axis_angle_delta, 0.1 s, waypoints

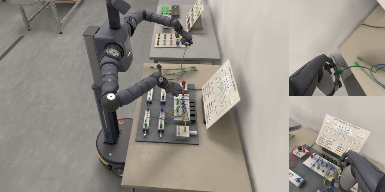R 440 -201 240, -6 34 -94, 98 18 0, 11, tips 17 28 106, 17 65 108, 6 43 74, -10 40 66, -21 39 60. L 496 459 204, -3 18 -98, -100 -4 3, 2, tips 17 -34 106, 19 -57 108, 6 -45 62, -10 -43 56, -22 -42 51. Base. Camera 508 -1379 1250, -16 73 -66, 98 17 -4

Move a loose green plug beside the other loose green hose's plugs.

right position: 0.0 0.0 0.0; gripper: 1.1; thumb: 0.0 0.0 0.0; index: -0.1 0.0 0.0; middle: 0.0 0.0 0.0; ring: 0.0 0.0 0.0; little: 0.0 0.0 0.0
left position: 6.6 -0.2 -3.3; rotation: 0.11 -0.07 -0.99 18.7; gripper: 0.0; thumb: 0.0 -0.7 -0.4; index: 0.1 0.9 -0.5; middle: 0.0 0.1 0.1; ring: 0.0 0.1 0.0; little: 0.1 0.1 0.0
base: 0.0 0.0 0.0
